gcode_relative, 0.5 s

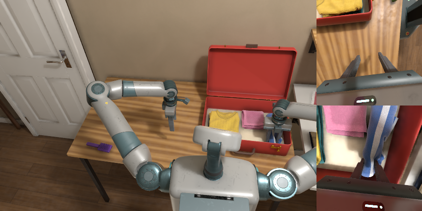R 498 -329 792, 0 0 -100, -8 -100 0, 38. L 494 208 912, 0 1 -100, -100 3 0, 70. Base. Camera -443 27 2050, 67 18 -72, 14 -98 -11

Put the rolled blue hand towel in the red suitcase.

T1 G91 G1 X0.0 Y1.0 Z5.9 A0.0 B0.0 C0.0 S17.1
